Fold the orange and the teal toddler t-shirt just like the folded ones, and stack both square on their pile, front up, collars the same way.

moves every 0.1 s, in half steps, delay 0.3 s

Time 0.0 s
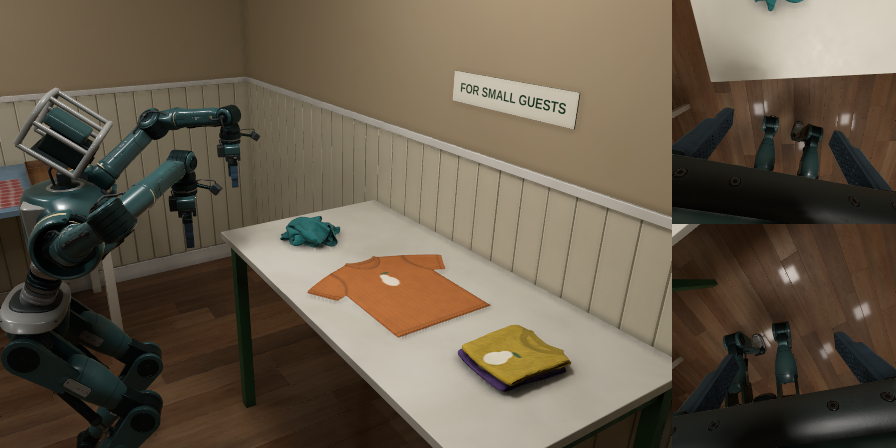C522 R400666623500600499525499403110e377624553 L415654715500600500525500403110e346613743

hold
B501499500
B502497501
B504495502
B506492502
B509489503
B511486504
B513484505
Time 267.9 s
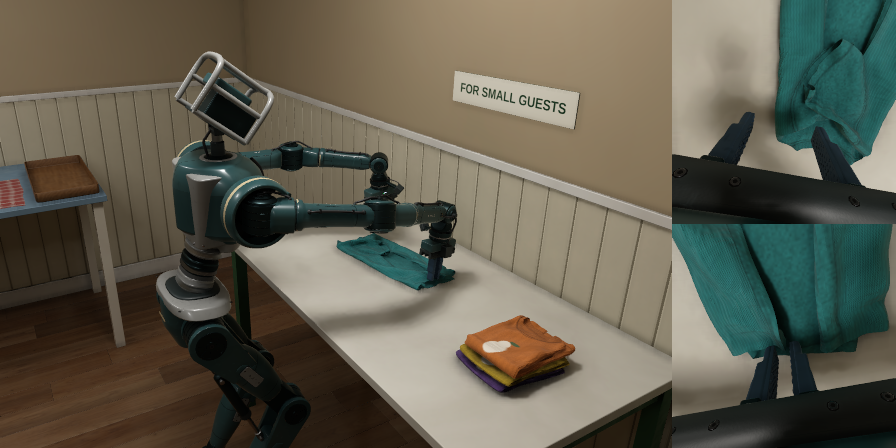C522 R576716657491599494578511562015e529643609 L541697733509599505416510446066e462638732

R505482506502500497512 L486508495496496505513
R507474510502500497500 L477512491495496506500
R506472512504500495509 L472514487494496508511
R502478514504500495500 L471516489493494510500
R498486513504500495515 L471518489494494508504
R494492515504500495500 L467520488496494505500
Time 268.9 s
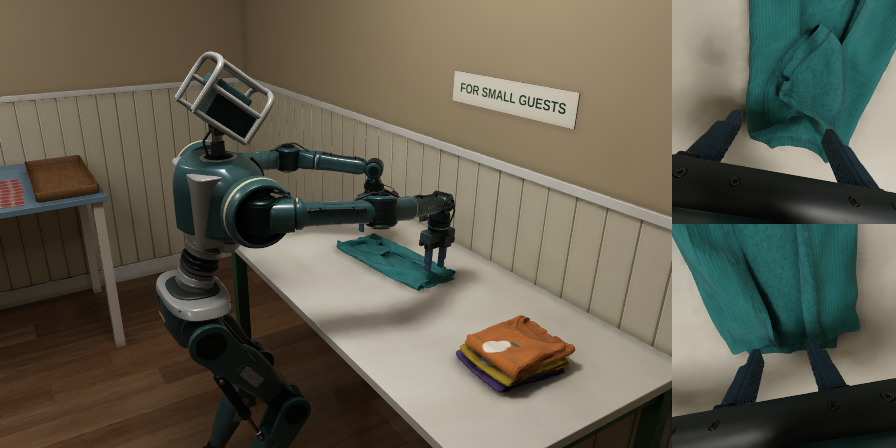C522 R577709661497600498578504563050e529639607 L532703730500600500419500441091e457641738

R491508516502498497524 L485524494500498500500
R492518511 L492522497
R495520506 L497516498500498500503
R499514504 L498510499
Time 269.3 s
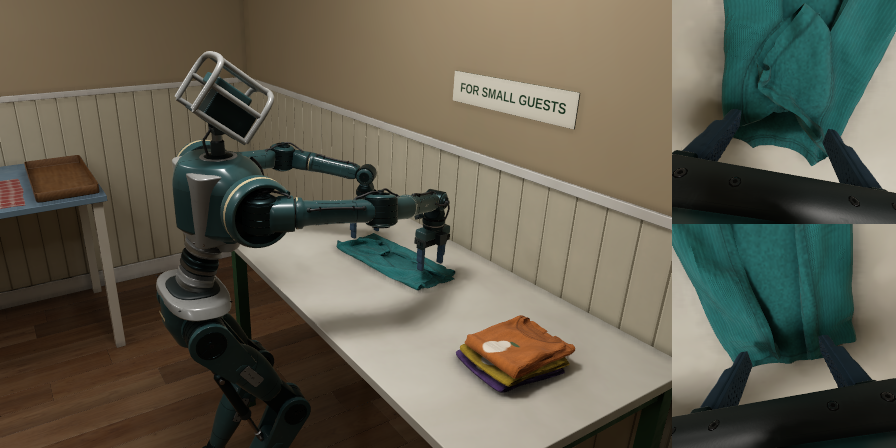C522 R574709665500600499578501563082e529639607 L526707727501600500422500437095e453642743

hold
hold
hold
hold
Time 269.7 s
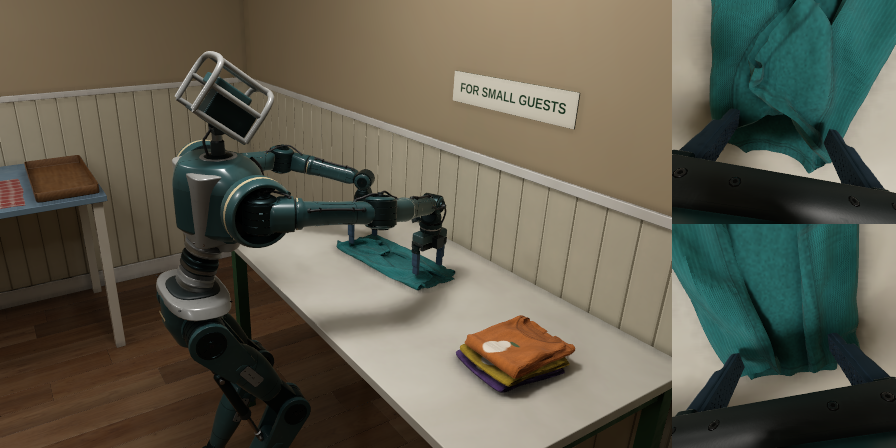C522 R573712667500600500577500563097e529641608 L525711727501600500423500436098e452644744

hold
R500506500 L500504500
R500512500 L500510500
R500516500 L500518500
R500520500 L500520500
R500522500 L500522500500500500497
R500522500 L500522500
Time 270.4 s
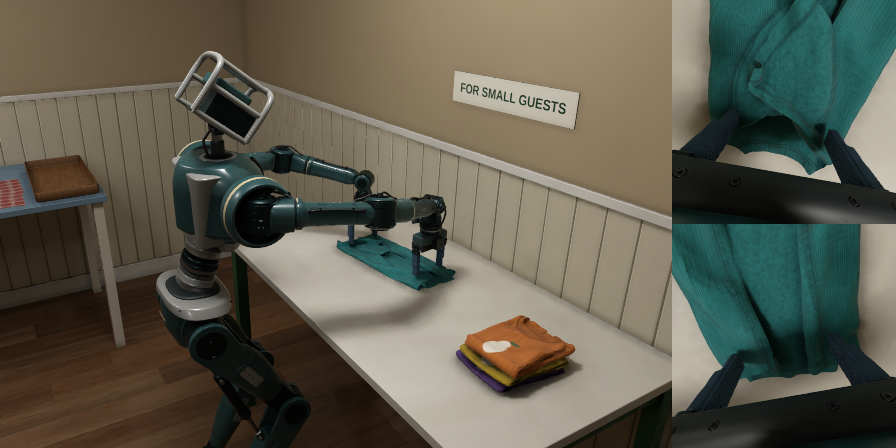C522 R573714667500600500577500563097e529642609 L524712727501600500423500437098e452645743

R500518500 L500518500
R500512500 L500512500
R500506500 L500508500
hold
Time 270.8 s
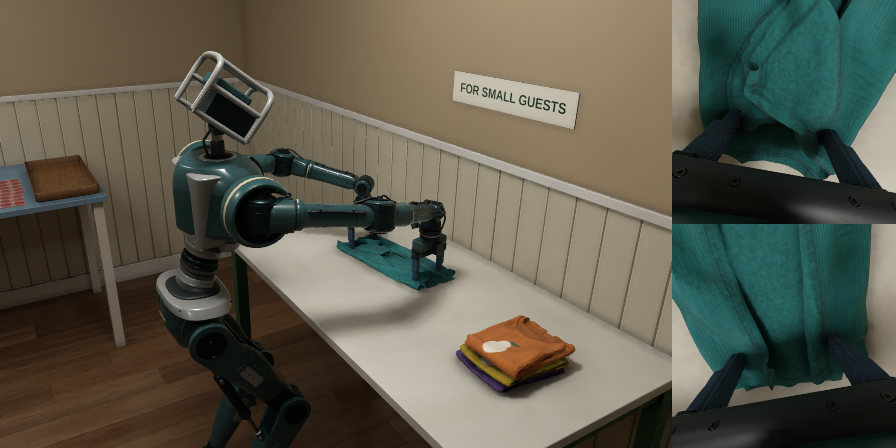C522 R573718667500600500577500563097e529644610 L525717727500600500423500437095e453647743

L500504500499500502503
L500504500499500502503
L500504500500500500497
hold
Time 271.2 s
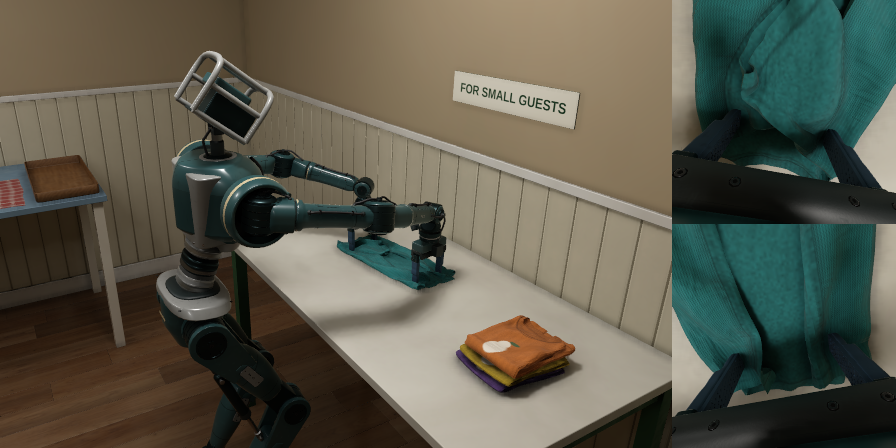C522 R573719667500600500577500563097e528645610 L525718727501600500423501437095e453648742

hold
hold
hold
R499506504500496500500 L486504495500496500500
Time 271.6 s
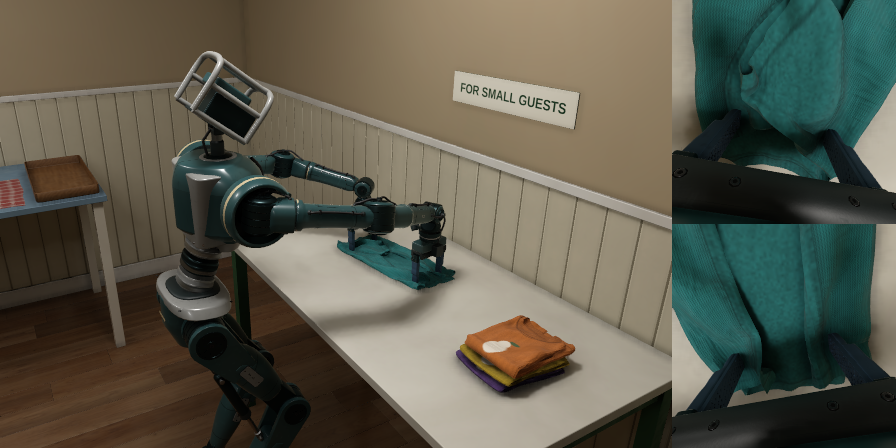C522 R573719667500600500577500563097e528645610 L525718727501600500423500437095e453648742

R500506507500490500500 L477504488500488500503
R499504514500482500500 L466504483499482502500
R499506519502478501500 L458504477499480502500e477494525
R499506519500476500500 L454504474500478500497e477490525
R496504519500476500500 L453504473502476501500
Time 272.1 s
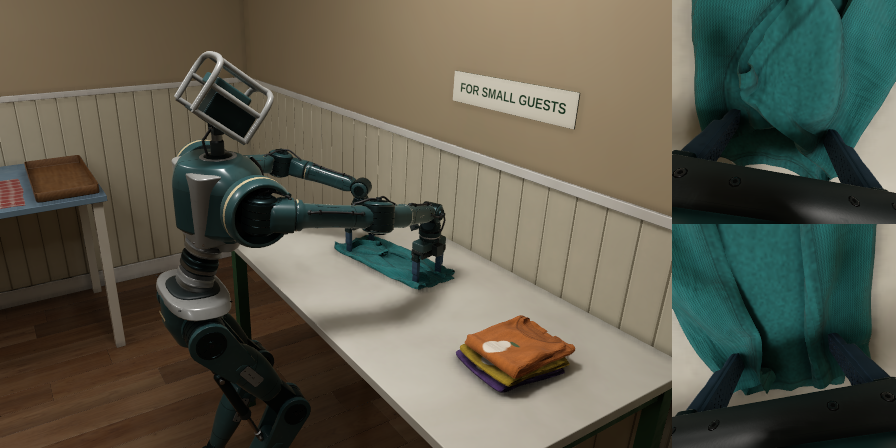C522 R573719668500600500574500567097e528645611 L521718725501600500426501432098e451648744

R495506521500476500500 L455504473500476503490
R495506524500476500500 L457504471499476502500
R492506524500476500500 L458504470500476500510
R491506526502476501500 L459504468500476500500
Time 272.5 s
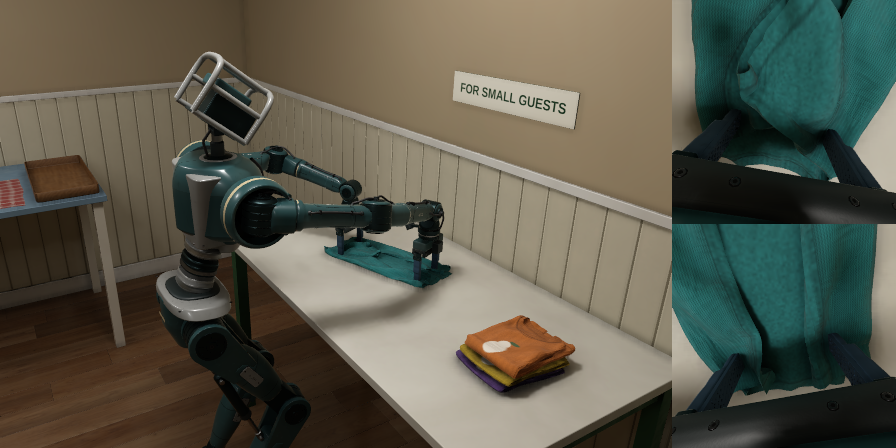C522 R573719672500600500561500579097e527646615 L512718719501600501439501421090e446646749

R491506523502478501500e491498526 L459504468499476502500
R490506525500476500500 L462504468499476502500
R487506528501476498500 L463504469500476500500
R486506527500476500500 L465504467500478500500
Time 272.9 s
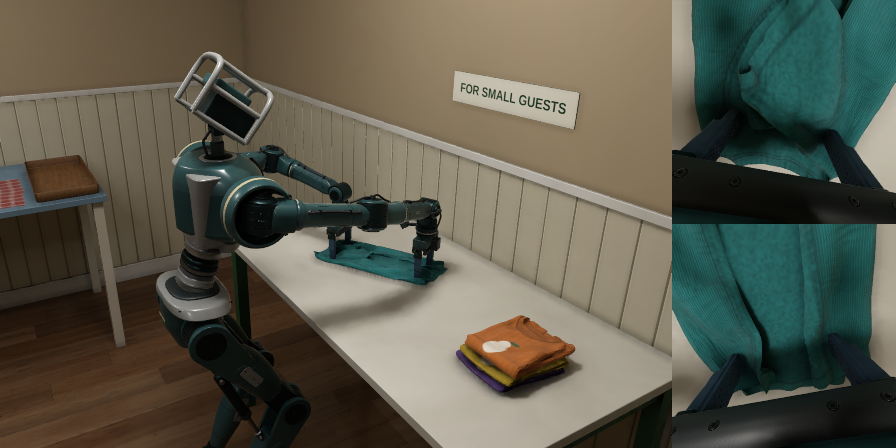C522 R571719677500600500546500589097e525647621 L503718713501600500454501411097e442646752

R485506528500476500500 L466504465499478502500
R485506528502476501500 L466504465499476502500
R483506527502476501500 L469504465502476501500e504498498
R482506529500476500500 L470504466502476501500
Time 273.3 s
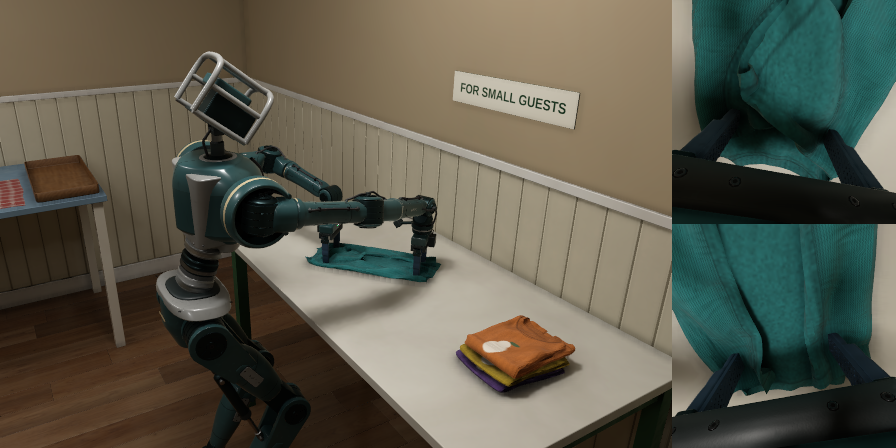C522 R569719682500600500532500595097e522647626 L496718707501600500468501405097e440647754

R482506529500476500500 L471504465499476502500
R479506529502476501500 L471504465499478502500
R476506530502476501500 L473504463500478500500
R475506528500476500500 L475502462500476500500
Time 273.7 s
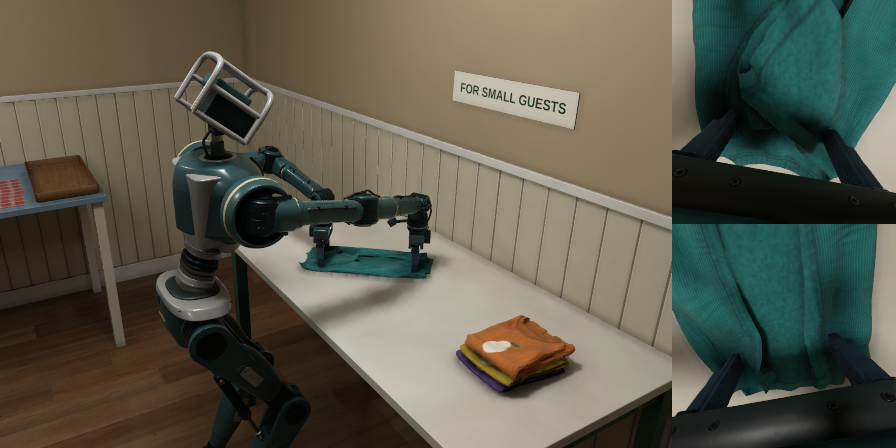C522 R566719688500600500515500599097e519648631 L490718699501600501486501401097e440647753

R473506530500476500500 L477502464499476502500
R472506529502478501500 L479504465499476502500
R470506528502478501500 L479504465500478500500
R470506528502476501500 L480502463500478500500
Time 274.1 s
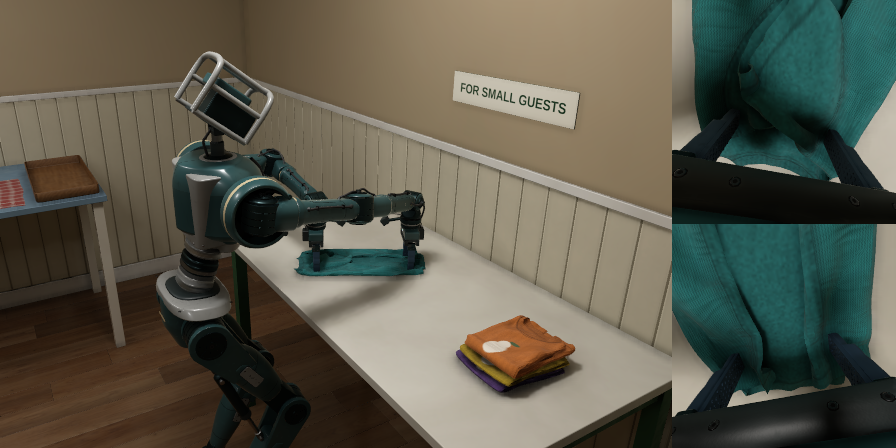C522 R561719694500600499495501600097e516648636 L484718690501600500505500400097e442649752

R469506529502476501500 L481502464500476500500
R466506530500476500500 L483502466500476500500
R466506527500476500500 L486502465499476502500
R463506527502476501500 L487502466499476502500
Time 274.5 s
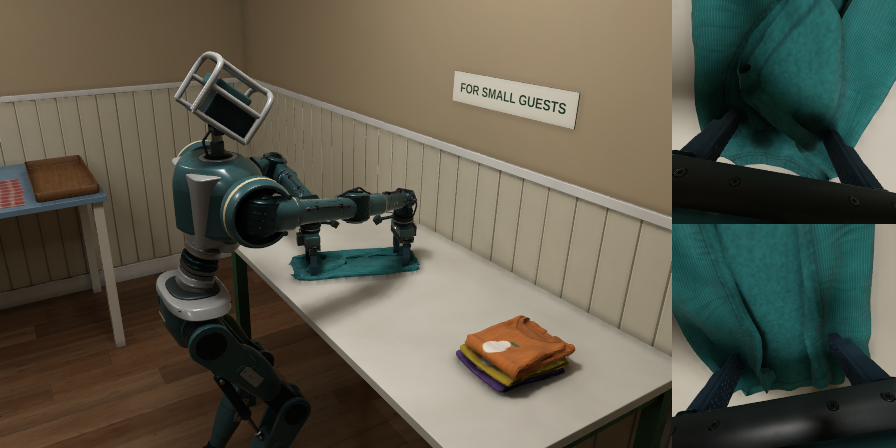C522 R555719700500600500478500598097e514649639 L479718683501600500522500402097e444652749

R461506526502476501500 L489502467500476500500e518504481
R461506526502476501500 L489502467500478500500e518508478
R468506521502480501500 L493502473500482500500e514512481
R475506514502486501500 L494502481500486500500e509508487
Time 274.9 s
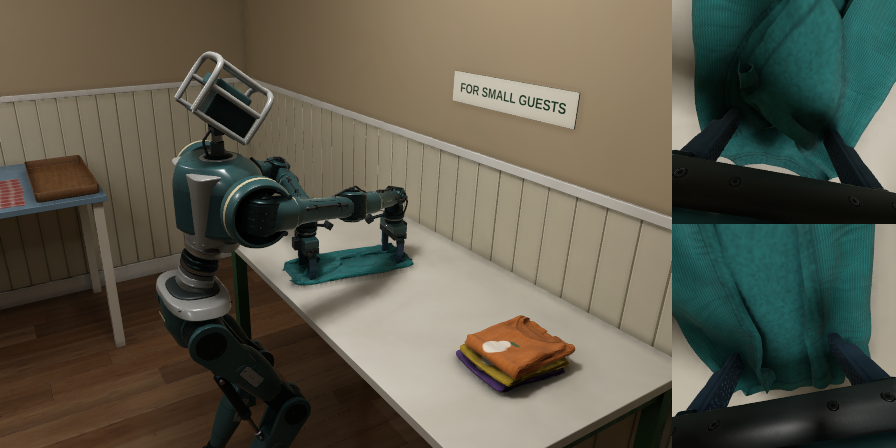C522 R548719706500600500461500592097e511649642 L477718676500600500539500408097e448655745

R484506508502492501500 L495502489500492500500
hold
L500502500
hold
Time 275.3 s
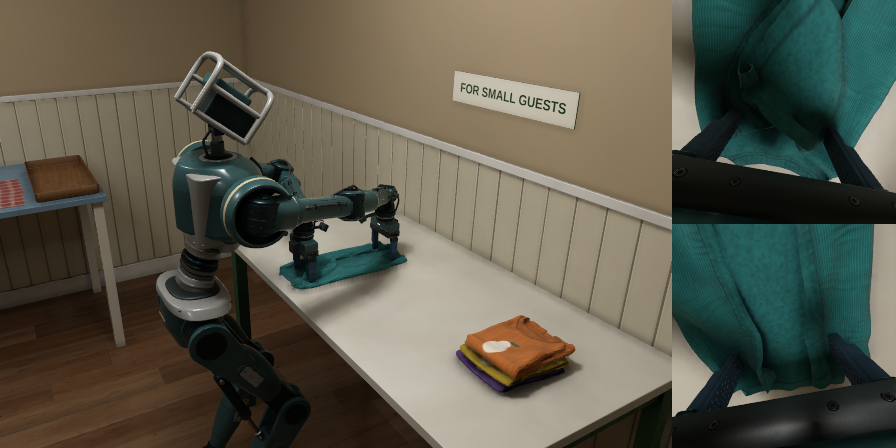C522 R542719710501600500450500586097e510648643 L475718671501600500550500414097e451656742

B499500500
B490500500
B475500500
B462500500
B459500501
B468500501
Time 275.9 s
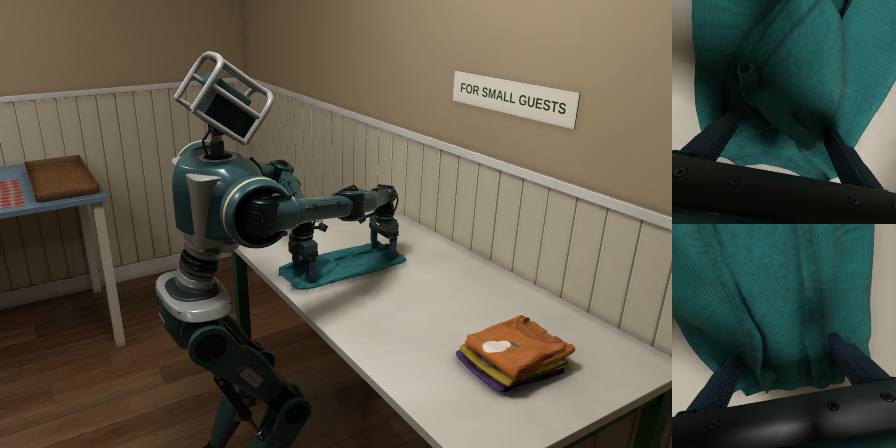C522 R541719709501600500449500586097e509648642 L474719670501600500551500414097e450656741

R502506501499500502500 B484500500
hold
hold
hold
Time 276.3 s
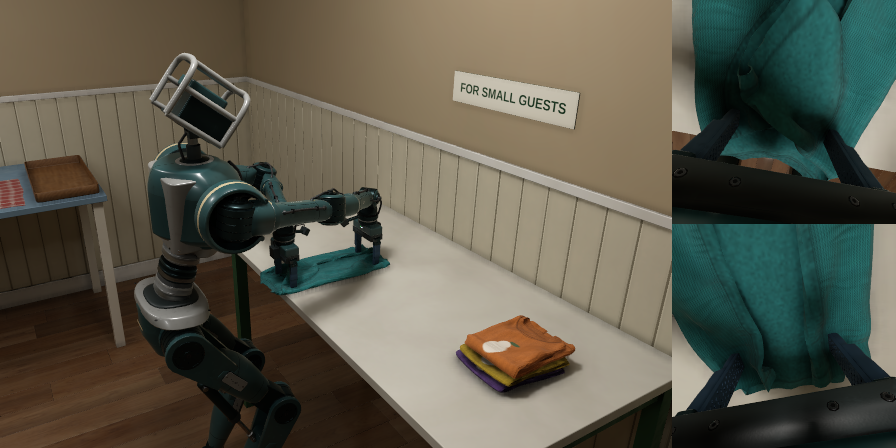C522 R526719701501600501449500586097e495649635 L460718662501600500551500414097e436657733

hold
hold
R500500500 L500500500
hold
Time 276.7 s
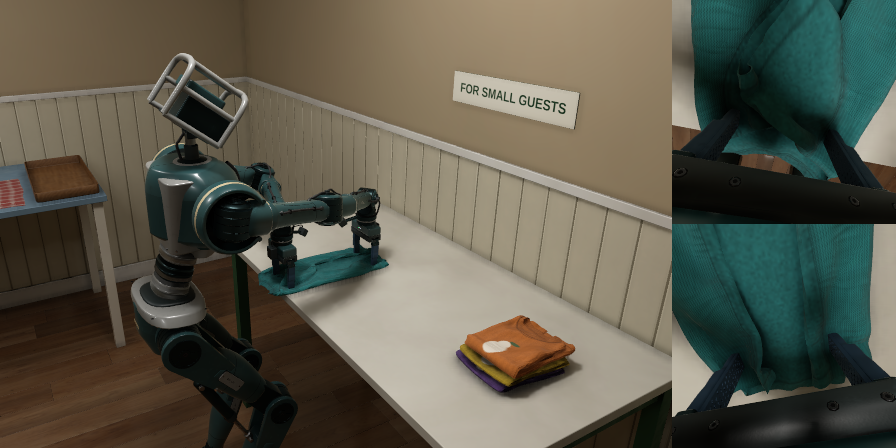C522 R526719701500600500449500586097e494649635 L459718661501600500551500414097e435656732

hold
hold
hold
R502478501 L502478501
R502456501500502500496 L502454501500502500496
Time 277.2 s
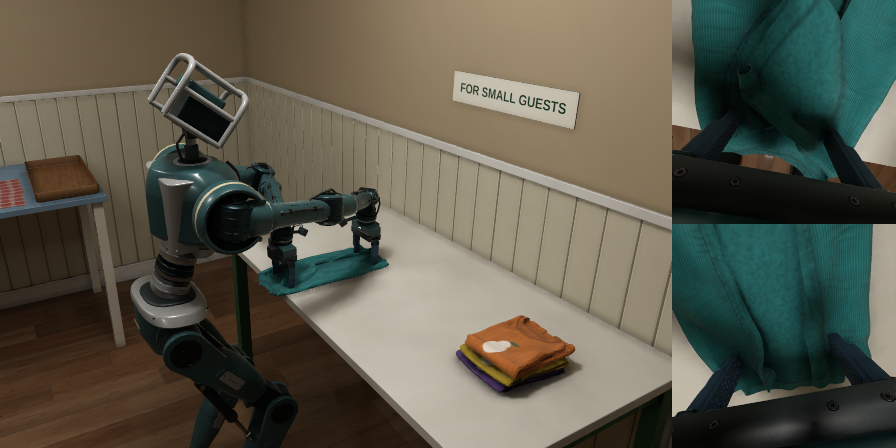C522 R525719701500600500449500586097e494648635 L459718661501600500551500414097e436656732

R501450498500510500500 L500450503499508502500
R500458497500518500497 L503458507499514502497
R504472495500524500500 L507468517500520500500
R506480492500530500496 L510474527500526500496
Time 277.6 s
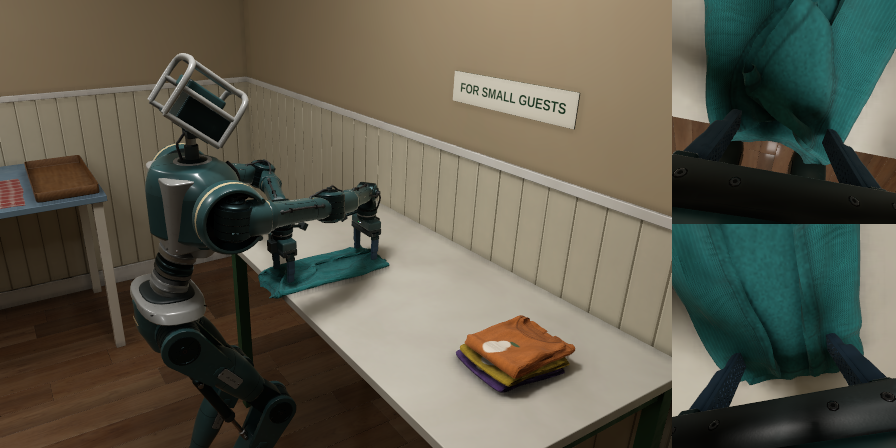C522 R526713701500600500450500587093e496646634 L459712662500600500549500413093e436654733

R508484489500532500500 L513480537500528500500
R511486485500532500496 L517484544500528500496
R509490484499532502500 L521486550500528500500
R510492483499532502496 L523490551500526500495
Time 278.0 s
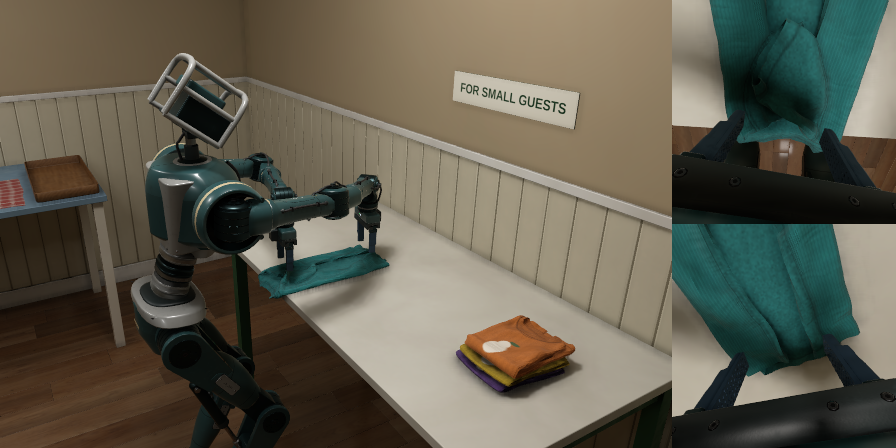C522 R526707700500600500468500595086e499642631 L461705666500600500534499406087e434649736

R509494484500532500500e513490482 L525492550500526500500
R511496485500532500496e510488483 L527494549500528500497
R509498487500532500500 L530498544500530500500
R507500490500532503496 L531502539498530499496
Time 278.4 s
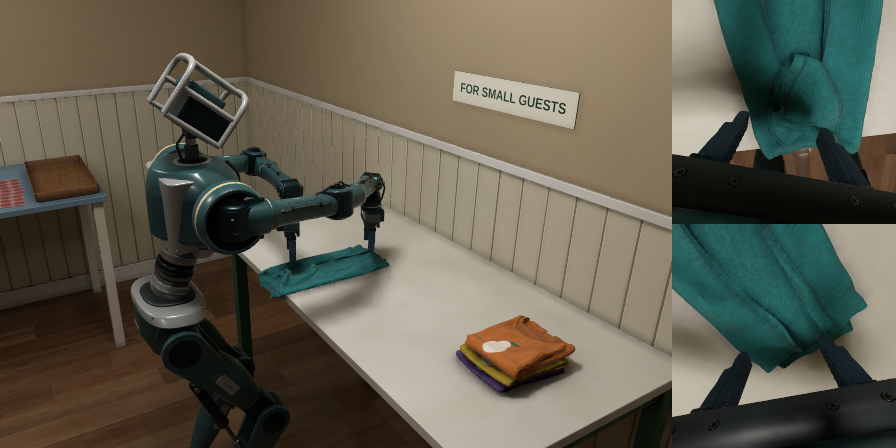C522 R529705696500600500493500600078e501641627 L465702677500600499514499401078e429645742

R508500489502532504500 L532502538500530497500
R508502489502532504496 L534500539498530496496
R507502490502530504500 L538500540498530496500
R507502490502530504497 L540502541498530496496
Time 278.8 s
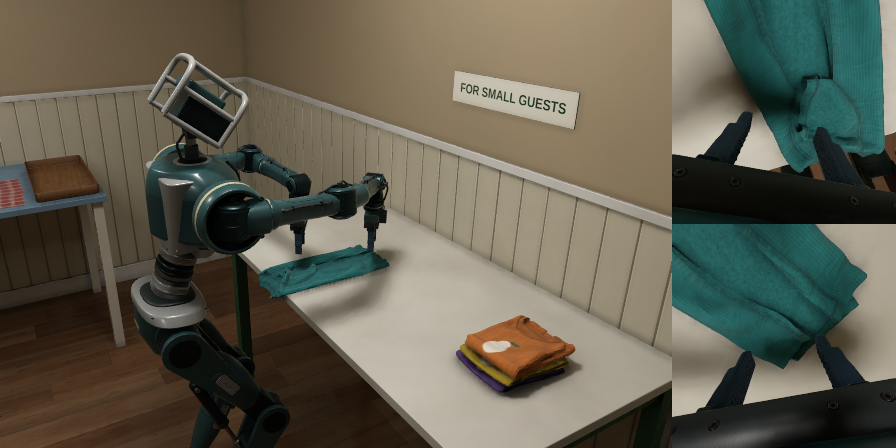C522 R531704694499600501518499598070e503639624 L472702686501600498492498400071e425644745

R507502490503532502500 L541502539498530496500e499492502
R507502490503532502496 L544500539497530498496
R506502492502532504500 L546498538497530498500
R506502495502532504496e505494494 L549500538498532496496
